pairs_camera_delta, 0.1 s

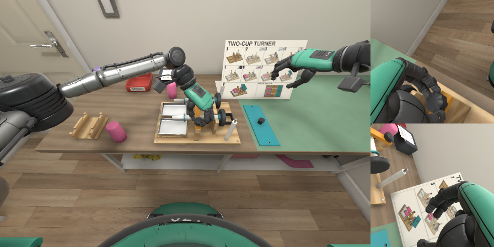R 353 -155 445, 6 25 97, -69 -69 22, 41, tips 15 19 124, 24 75 126, 6 75 126, -10 40 66, -22 39 60. L 50 -13 468, 1 63 78, -86 -40 32, 23, tips 15 -27 124, 24 -66 126, 6 -65 125, -10 -41 57, -22 -42 51. Base. Head 0 46. Camera 495, 0 -62 -78

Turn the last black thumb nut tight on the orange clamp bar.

R: position x=+0 y=+0 z=+0 grip=-1 thumb thumb_x=+0 thumb_y=+0 thumb_z=+0 index index_x=+0 index_y=-1 index_z=-1 middle middle_x=+0 middle_y=+0 middle_z=+0 little little_x=+0 little_y=+0 little_z=+0 | L: position x=+0 y=+0 z=-1 rotation rx=+0.1 ry=+8.6 rz=+10.5 grip=-14 thumb thumb_x=+0 thumb_y=-5 thumb_z=-2 index index_x=+0 index_y=+4 index_z=-2 middle middle_x=+0 middle_y=+3 middle_z=-1 ring ring_x=+0 ring_y=+0 ring_z=+0 little little_x=+0 little_y=+0 little_z=+0
